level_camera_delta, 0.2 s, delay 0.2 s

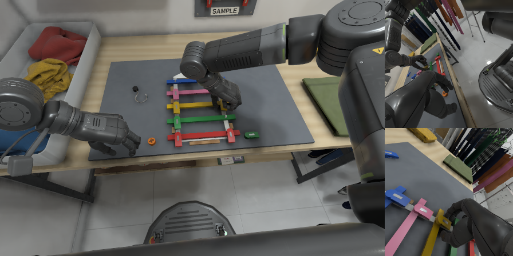R 114 480 386, 0 100 0, 100 0 -1, 32, tips 15 23 124, 24 70 125, 6 70 126, -10 41 66, -21 39 59. L -181 417 181, 0 100 0, -99 0 -16, 32, tips 15 -23 125, 24 -70 126, 7 -70 125, -10 -40 66, -21 -39 59. Base. Head -5 54. Camera 521, 1 86 52, 100 -1 0

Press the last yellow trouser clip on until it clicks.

R504497500500500500501t500500500i500500500m500500500r500500500l500500500 L500500500t500500500m500500500r500499499l500500500 B500500500 E500500
